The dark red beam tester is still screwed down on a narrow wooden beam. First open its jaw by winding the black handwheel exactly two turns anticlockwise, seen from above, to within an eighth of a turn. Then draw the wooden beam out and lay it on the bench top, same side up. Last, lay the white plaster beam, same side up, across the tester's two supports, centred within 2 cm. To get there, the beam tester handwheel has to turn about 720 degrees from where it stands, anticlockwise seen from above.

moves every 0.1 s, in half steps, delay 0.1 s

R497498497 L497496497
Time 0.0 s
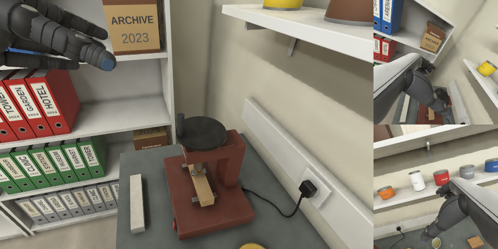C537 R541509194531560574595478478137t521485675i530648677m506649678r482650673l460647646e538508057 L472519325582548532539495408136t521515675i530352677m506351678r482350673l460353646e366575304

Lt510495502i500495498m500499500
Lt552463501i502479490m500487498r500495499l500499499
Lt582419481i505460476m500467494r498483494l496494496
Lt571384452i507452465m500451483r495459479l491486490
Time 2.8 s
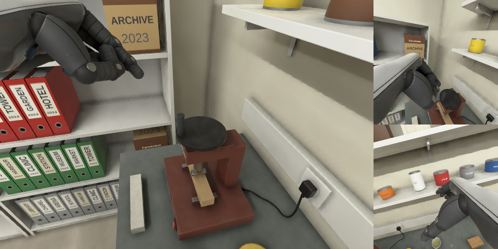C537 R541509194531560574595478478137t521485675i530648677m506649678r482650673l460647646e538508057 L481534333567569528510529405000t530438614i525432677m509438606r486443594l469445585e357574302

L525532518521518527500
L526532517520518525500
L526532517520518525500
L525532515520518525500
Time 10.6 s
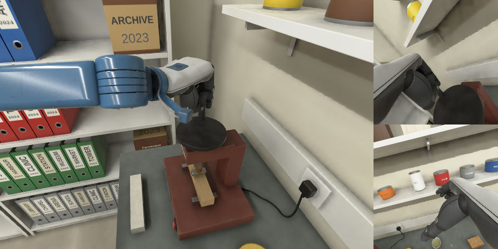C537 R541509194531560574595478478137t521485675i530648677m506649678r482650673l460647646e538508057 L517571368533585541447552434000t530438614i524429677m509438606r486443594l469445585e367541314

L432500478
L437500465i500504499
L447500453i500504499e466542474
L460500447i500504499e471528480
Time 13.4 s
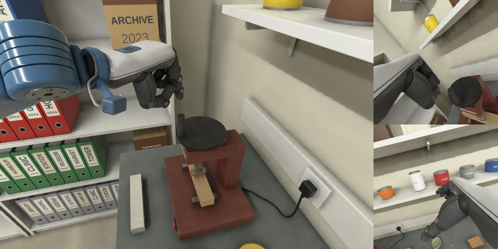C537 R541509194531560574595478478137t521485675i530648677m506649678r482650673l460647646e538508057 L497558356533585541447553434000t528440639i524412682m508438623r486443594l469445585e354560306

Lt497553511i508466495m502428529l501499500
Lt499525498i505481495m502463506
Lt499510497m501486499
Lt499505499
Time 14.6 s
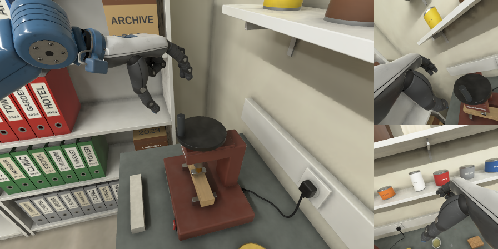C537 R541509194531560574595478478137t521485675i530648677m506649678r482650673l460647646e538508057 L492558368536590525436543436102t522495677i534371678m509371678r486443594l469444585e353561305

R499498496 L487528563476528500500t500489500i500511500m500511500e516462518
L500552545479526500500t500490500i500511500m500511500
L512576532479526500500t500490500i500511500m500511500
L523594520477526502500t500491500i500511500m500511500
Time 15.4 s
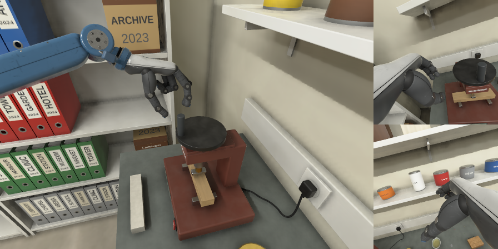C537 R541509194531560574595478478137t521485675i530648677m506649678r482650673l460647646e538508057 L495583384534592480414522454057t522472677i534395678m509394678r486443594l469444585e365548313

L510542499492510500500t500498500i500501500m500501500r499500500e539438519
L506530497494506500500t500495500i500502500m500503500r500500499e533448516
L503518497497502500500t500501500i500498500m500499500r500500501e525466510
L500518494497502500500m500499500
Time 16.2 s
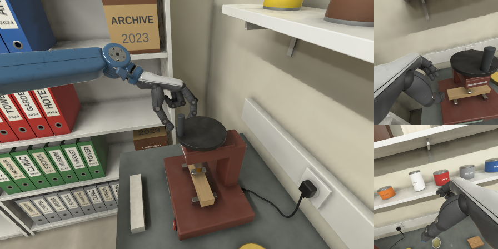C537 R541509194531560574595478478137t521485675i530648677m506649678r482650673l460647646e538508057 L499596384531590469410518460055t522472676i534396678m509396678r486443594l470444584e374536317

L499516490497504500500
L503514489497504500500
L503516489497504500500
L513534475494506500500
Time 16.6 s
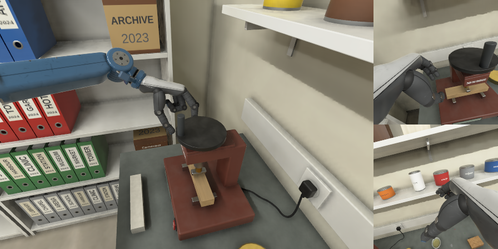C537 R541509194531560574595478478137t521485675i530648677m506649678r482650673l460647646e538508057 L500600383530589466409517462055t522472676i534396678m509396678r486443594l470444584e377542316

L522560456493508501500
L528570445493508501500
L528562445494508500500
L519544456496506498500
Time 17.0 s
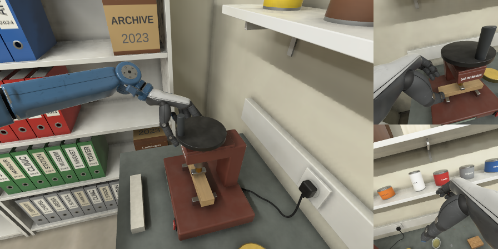C537 R541509194531560574595478478137t521485675i530648677m506649678r482650673l460647646e538508057 L504611376528587460407514467055t522472676i534396678m509396678r486443594l470444584e382552315

L510526469497504500500
L504510483
L499500493
L496498496
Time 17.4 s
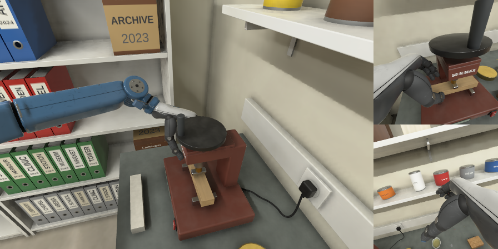C537 R541509194531560574595478478137t521485675i530648677m506649678r482650673l460647646e538508057 L508618369526586457406514469055t522472676i534396678m509396678r486443594l470444584e384557314

hold
hold
L499500496t500499500r500500499
L500506492t500493499i500503500m500503499r500500498l500500499
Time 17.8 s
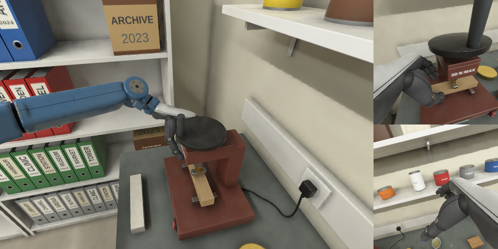C537 R541509194531560574595478478137t521485675i530648677m506649678r482650673l460647646e538508057 L508618369526586457406514469055t522472676i534396678m509396678r486443594l470444584e384557314

L504518486t500499500i500501500m500501500r500500499l500500501
L507528481t500496500i500502500m500503500l500500499
L508536476t500503501i500499501m500499501r500500501l500500501
L510536475t500499500i500503500m500503500
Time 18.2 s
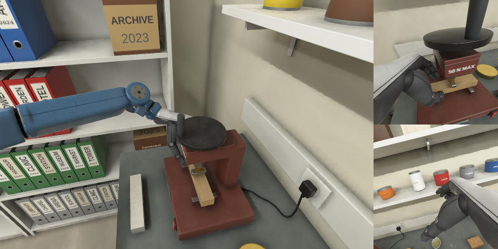C537 R541509194531560574595478478137t521485675i530648677m506649678r482650673l460647646e538508057 L509623367526586457406513469049t522468676i534397678m509398678r486443593l470444584e384560313

L507528481t500497500i500505500m500504500
L504518486t500493499i500504499m500504499r500500499l501500499
L500508492t500501500i501500500m500500501r499500500l501500500
Lt500500501i500501500m500501500
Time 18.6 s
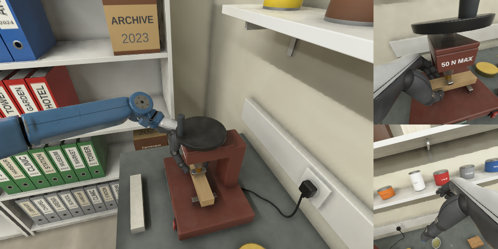C537 R541509194531560574595478478137t521485675i530648677m506649678r482650673l460647646e538508057 L511629364526586457406514469042t522465676i534402678m509402677r486443593l470444584e385564312

Lt500493499i499504500m500504499r500500499l500500499
Lt501481496i499510498m499510497r500500496l500500496
Lt502470491i498515496m499514495l501500496
Lt503468490i498516496m499516495r500500496l501499496
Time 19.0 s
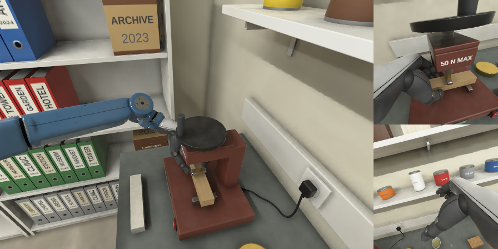C537 R541509194531560574595478478137t521485675i530648677m506649678r482650673l460647646e538508057 L511630363526586457406514469036t521462676i533404677m509404677r486443591l470444582e385564311

Lr500500496l501499496
Lt503468490i498516496m500516495r500499496
Lr500499496l501499497
Lr500499496l500499497
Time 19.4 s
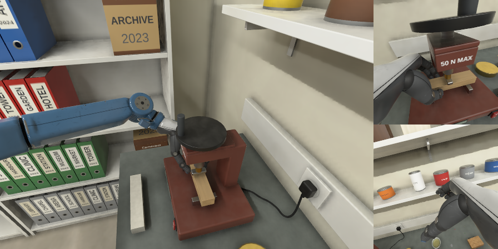C537 R541509194531560574595478478137t521485675i530648677m506649678r482650673l460647646e538508057 L511630364526586457406514469034t521461676i533405677m509405677r486443586l470443578e385564311

hold
Lm499516494r500499496l500499497
hold
L497492497
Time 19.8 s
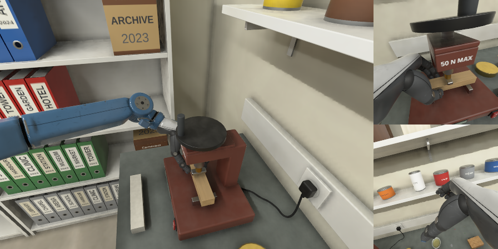C537 R541509194531560574595478478137t521485675i530648677m506649678r482650673l460647646e538508057 L511630364526586457406514469034t521461676i533406677m509405677r486442582l469442574e385564312

L496490496r499498499l500499499
L490492495
L479494492
L462494491i499515496r500498499
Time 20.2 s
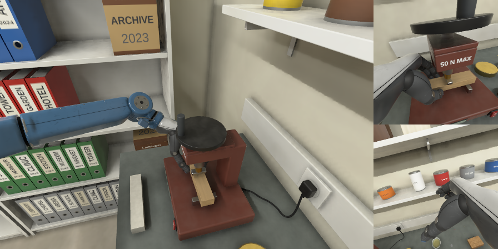C537 R541509194531560574595478478137t521485675i530648677m506649678r482650673l460647646e538508057 L510629363526587458406513469034t521461676i533406677m509406677r486440580l469441573e384563312

L451494490e463478504
L449494492499498499500e463468507
L454496493e469468504
L456496493497496500500e470480500
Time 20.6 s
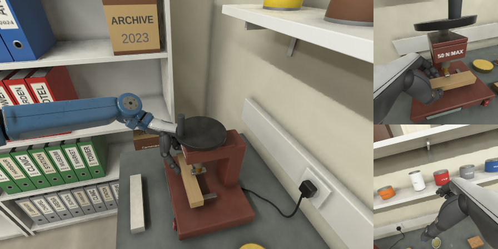C537 R541509194531560574595478478137t521485675i530648677m506649678r482650673l460647646e538509057 L502629362528587458406514468034t521461676i533406677m509406677r486439580l469440573e375557313

L458496495499496501500e471496494
L458496498499494501500e467506490
L459492502499492501500e467514487
L457494503497488500500e465520485
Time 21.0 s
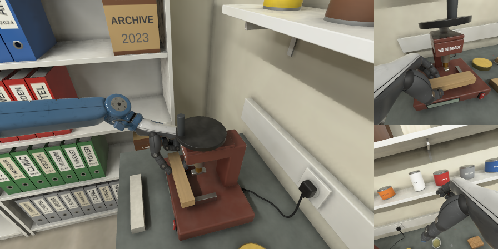C537 R541509194531560574595478478137t521485675i530648677m506649678r482650673l460647646e538509057 L494629362529587459408514464034t521461676i533406677m509406677r486439580l469440573e367553312

L457492506499486499500e463524482
L448492514500480500500e453532475
L439490525499472501500e444536467
L435488532499466501500e442524469
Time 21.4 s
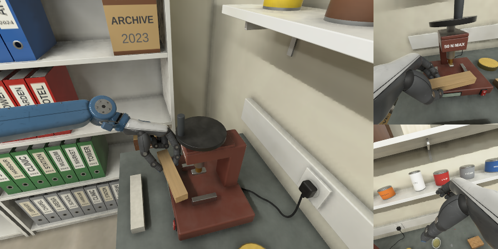C537 R541509194531560574595478478137t521485675i530648677m506649678r482650673l460647646e538509057 L485628366534587464413514452034t521461676i533406677m509406677r486439580l469440573e356558307

L436488533497464500500e445502474
L443490535500464500500e451486482
L452494533500464500500e463490485
L464494532500462500500e472494487
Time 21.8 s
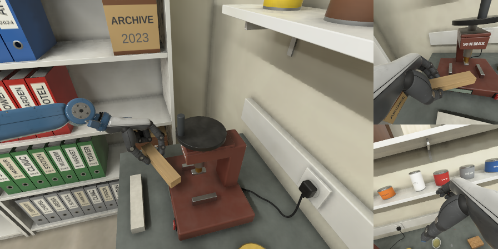C537 R541509194531560574595478478137t521485675i530648677m506649678r482650673l460647646e538509057 L472626374543586474429514431034t521461676i533406677m509406677r486439580l469440573e343560301

L474494531499462501500e481494490
L483494532500462500500e490500495
L486498529500464500500e496516493
L489498529500464500500e503534489
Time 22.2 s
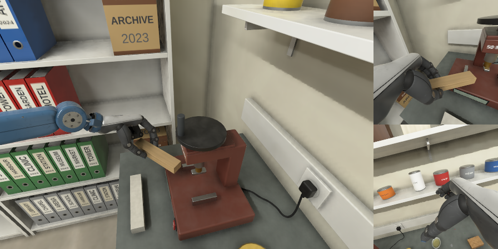C537 R541509194531560574595478478137t521485675i530648677m506649678r482650673l460647646e538509057 L467626382548586486450513414034t521461676i533406677m509406677r486439580l469440573e337559298

L491498529500462500500
L494502524500462500500
L500506518501462501500
L506512513503462500500
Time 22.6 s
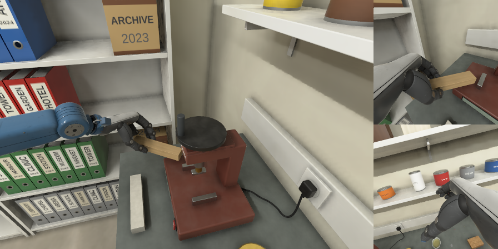C537 R541509194531560574595478478137t521485675i530648677m506649678r482650673l460647646e538509057 L465627389550586498474513404034t521461676i533406677m509406677r486439580l469440573e337567294

L512514511501462499500
L514518506500462500500
L515514505500462500500e553554493
L514512506501466501500e551544497
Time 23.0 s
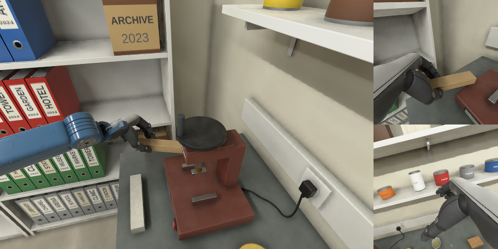C537 R541509194531560574595478478137t521485675i530648677m506649678r482650673l460647646e538509057 L467631393549586512501513401034t521461676i533406677m509406677r486439580l469440573e343581291

L512510505501472501500e548534500
L510508502501480501500e538524503
L507502499500486500500e527514503
hold
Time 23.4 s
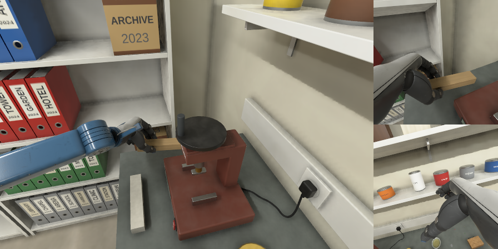C537 R541509194531560574595478478137t521485675i530648677m506649678r482650673l460647646e538508057 L468633395545586521519514403034t521461676i533406677m509406677r486439580l469440573e351589290

hold
hold
hold
L500496497501500499500
L500502497
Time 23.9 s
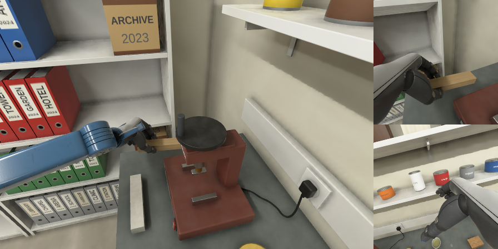C537 R541509194531560574595478478137t521485675i530648677m506649678r482650673l460647646e538509057 L469633395545587522521513403034t521461676i533406677m509406677r486439580l469440573e353589290

L499512499
L499528499
L497546497
L497554497e512518492
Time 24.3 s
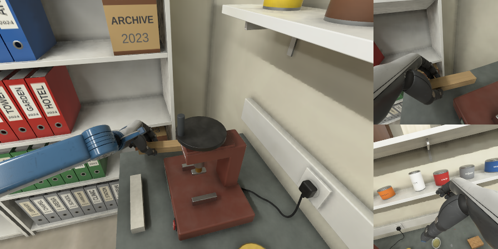C537 R541509194531560574595478478137t521485675i530648677m506649678r482650673l460647646e538509057 L469638395545586522521514403034t521461676i533406677m509406677r486439580l469440573e353591289

L499548499501502499500
L499532499
L497518497
L499504496t502483496i499508498m500508498
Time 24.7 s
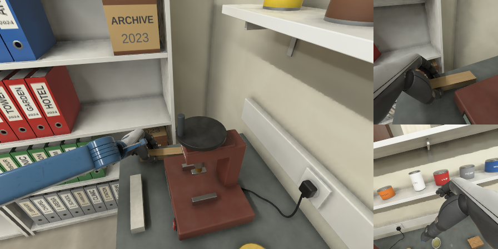C537 R541509194531560574595478478137t521485675i530648677m506649678r482650673l460647646e538509057 L469648395546586522520514403034t521461676i533406678m509406677r486439580l469440573e355594287

Lt499500500i500501500m500501500
L497504497t499501500i500499500m500499500
Lt499501500
Lt499502500m500500499
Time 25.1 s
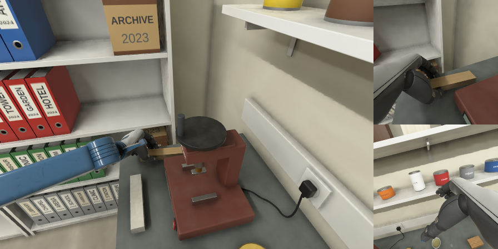C537 R541509194531560574595478478137t521485675i530648677m506649678r482650673l460647646e538509057 L469648395546586522520514403037t522462676i534403678m509403678r486439580l469440573e355595287

Li500500499m500500499
Lt498506500i500497499m500497499
Lt498507501i500496500m500496500
Lt498508501
Lt498509501i499500500m500500501
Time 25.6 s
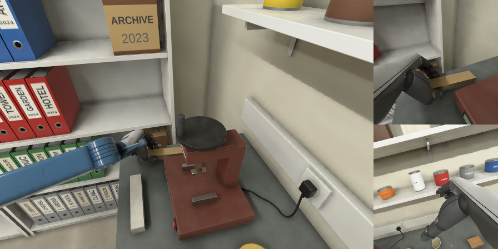C537 R541509194531560574595478478137t521485675i530648677m506649678r482650673l460647646e538509057 L469648395546586522520514403041t522463675i534401677m509400677r486439580l469440573e355595287

Li500501500m500501500
L499504496t497509501
Lt497509501i500501500
hold
Lt496509501
L497500494t496512501i500497500m500497500r500503504l501503504
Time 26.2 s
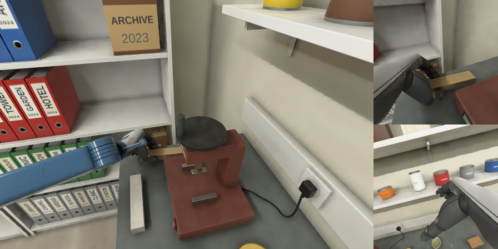C537 R541509194531560574595478478137t521485675i530648677m506649678r482650673l460647646e538509057 L469648395546586522520514403044t522466676i533401678m509400677r486439580l469440573e355595287

L496492496t496513501r501505506l500502504
L495480494t496511501r500502509l500503508
L492464491501504501500m500499501r500501506l501501504
L491452487500512500500t501498501r500501504l501500502
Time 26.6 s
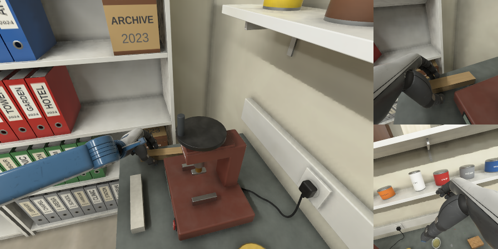C537 R541509194531560574595478478137t521485675i530648677m506649678r482650673l460647646e538509057 L469646395546586522520514403059t519478677i533398678m509397677r486443587l469444579e354595287

L487448482499518501500t502493500r500500503l501500502e464452516
L484452477499526501500t503492500r500500503e454444517
L484458474500532500500i500499501e448440514
L485470471500536500500t501498500i500498501m500499500r499500503l500500503
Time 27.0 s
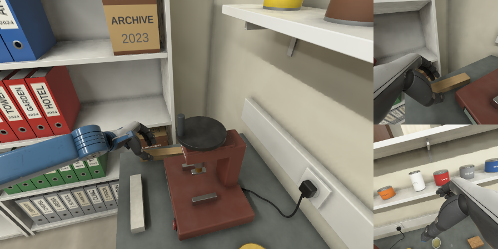C537 R541509194531560574595478478137t521485675i530648677m506649678r482650673l460647646e538509057 L466636391548587515506514401053t521472677i533398678m509397678r486443592l470444582e346587289

L486476470499538499500
L485484468499540499500
L485492468499540499500l501501501
L486498467499538499500e477436516
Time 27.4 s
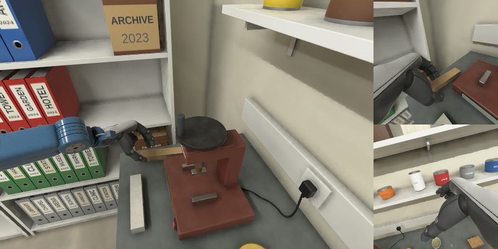C537 R541509194531560574595478478137t521485675i530648677m506649678r482650673l460647646e538509057 L464633384550587502479514403054t521471677i533396679m509396678r486443594l469444584e336574290

L486502467499538499500e485450513
L486502467500536500500e491462511
L486500472500536500500e498482507
L487500471499536499500e504514496
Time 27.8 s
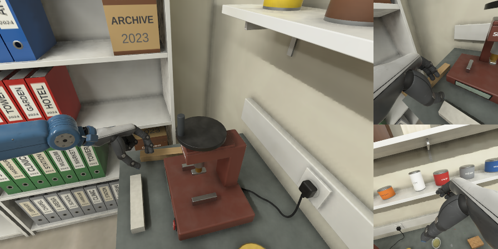C537 R541509194531560574595478478137t521485675i530648677m506649678r482650673l460647646e538509057 L462633377548587489455514412054t521471677i533396679m509396678r486443594l470445585e331563292

L489502470499536499500e511540488
L489502467499538499500
L488502465499538499500
L489502464499538499500
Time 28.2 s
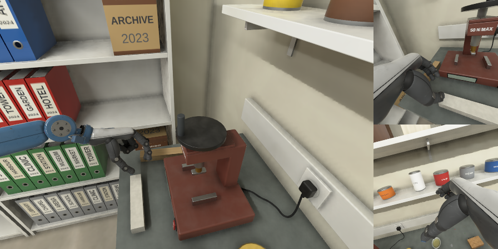C537 R541509194531560574595478478137t521485675i530648677m506649678r482650673l460647646e538509057 L459634371544587477433514427054t521471677i533396679m509396678r486443594l470445585e331569290

L490502466499538499500
L490502466500538500500
L490502466499538501500
L490502466497538500500e532502520
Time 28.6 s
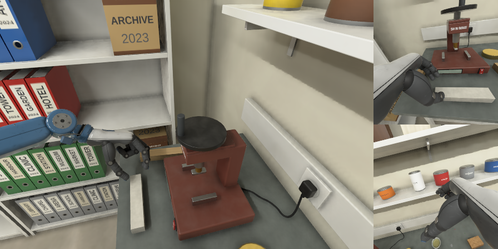C537 R541509194531560574595478478137t521485675i530648677m506649678r482650673l460647646e538509057 L457636363537587466417514447054t521471677i533396679m509396678r486443594l470445585e335575289

L492502470497534500500
L491500475499528501500
L494498481499518501500
L496498487499512499500
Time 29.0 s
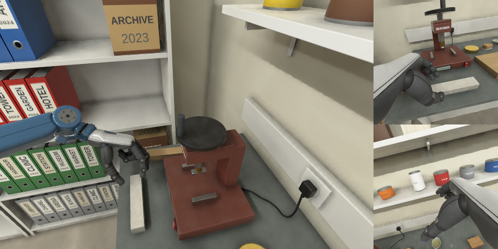C537 R541509194531560574595478478137t521485675i530648677m506649678r482650673l460647646e538509057 L455636358529587459408514464054t521471677i533396679m509396678r486443594l470445585e339576292

hold
L497498497
hold
hold
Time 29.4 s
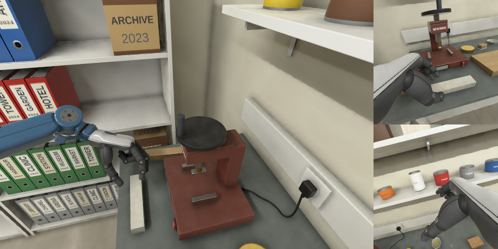C537 R541509194531560574595478478137t521485675i530648677m506649678r482650673l460647646e538509057 L455637357527586457406514469054t521471677i533396679m509396678r486443594l470445585e341576292

L502502493t500499500i500501500m500501500
L506508489
L511520482
L515530478t500497500i500503500m500502500
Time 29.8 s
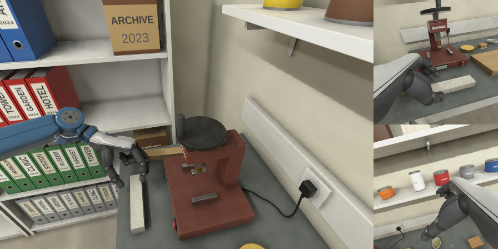C537 R541509194531560574595478478137t521485675i530648677m506649678r482650673l460647646e538509057 L456638355527586457406514469052t521470677i533397679m509397678r486443594l470445585e341577292

L516540473501500501500t500495500i500506500m500505500
L513538475t501491498i500505499m500504499r500499498l500500499
L510528481t500499500m500501500r500500499l500499500
L505516488t500497499i500503499m500502499e508506500
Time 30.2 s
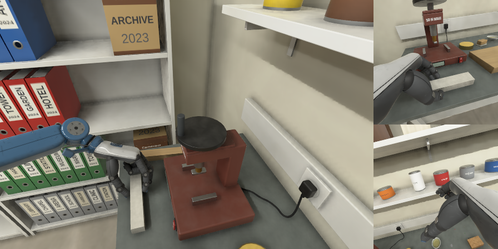C537 R541509194531560574595478478137t521485675i530648677m506649678r482650673l460647646e538509057 L459646351526586457406513469041t522464676i533402678m509401678r486443593l470445584e342580291

Lt501488498i500507499m500507499r500500498l501499498
L497504494t501477494i499512497m499512496r500500496l501499496
Lt501481495i499510498m500509497r500500496
Lt500483496m500507498r500500496l501499496
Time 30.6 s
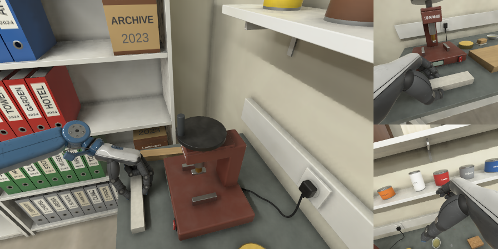C537 R541509194531560574595478478137t521485675i530648677m506649678r482650673l460647646e538509057 L459648350526587457406513469035t523461676i534405677m509404677r486443591l470443581e342580291

Lt502473492i498515497m500512496r500499496l501499497
Lt502470490i498516495m499513495r500499496l500499497
Lt502467489i498518495m499515494r500499496l500499497
Lm499515495r500499496l500499497
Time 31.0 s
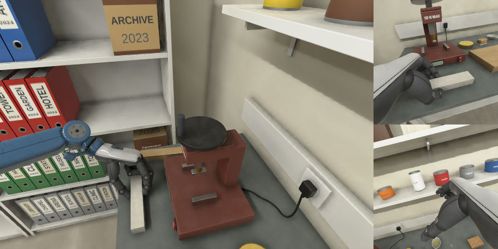C537 R541509194531560574595478478137t521485675i530648677m506649678r482650673l460647646e538509057 L459648350526587457406513469034t523461676i533405677m509405677r486442586l470442577e342580291

Lr500499496l500499497
Lr500499496l500499497
L499500496
L499496496r499498498l500500498
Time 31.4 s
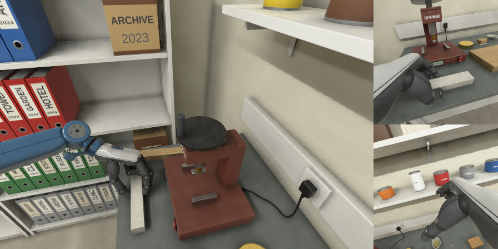C537 R541509194531560574595478478137t521485675i530648677m506649678r482650673l460647646e538509057 L459648350526587457406513469034t523461676i534405678m509405677r486441581l469441574e342580291

L500488497
L500470497
L500448497
L510430499499500499500
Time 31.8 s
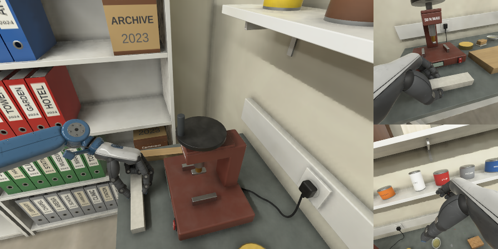C537 R541509194531560574595478478137t521485675i530648677m506649678r482650673l460647646e538509057 L460645350526587458406514469034t521461676i534406678m509405677r485440580l469441572e342580291

L521422503e511468525
L544426507496502498500e531464537
L560438510494502500500e549464545
L579456513493502498500e568472549
